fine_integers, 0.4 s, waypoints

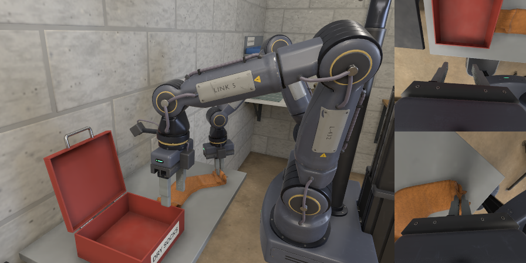R 371 -69 838, -9 -6 -99, -79 -60 11, 5. L 341 368 1002, -1 0 -100, -1 -100 0, 58. Base. Camera 82 844 1355, 37 -86 -35, -91 -40 3
37141,-6878,83775,27263,-13572,-826,499,34075,36751,100181,-31400,185,87,5829,0,0,0

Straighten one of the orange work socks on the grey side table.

41814,-3280,84398,26299,-13153,-1531,0,34049,36763,100183,-31402,185,80,5829,6,-10,-7
